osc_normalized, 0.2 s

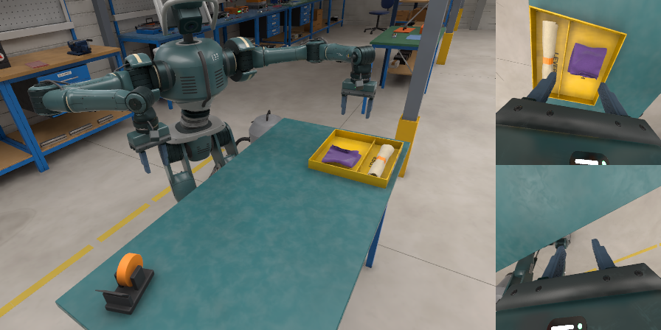R 381 -302 203, 1 -1 -100, 18 -98 1, 50. L 510 431 222, 1 1 -100, -90 -43 -1, 80. Base. Camera 1223 -474 693, -73 43 -53, 54 84 -5

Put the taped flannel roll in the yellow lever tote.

done
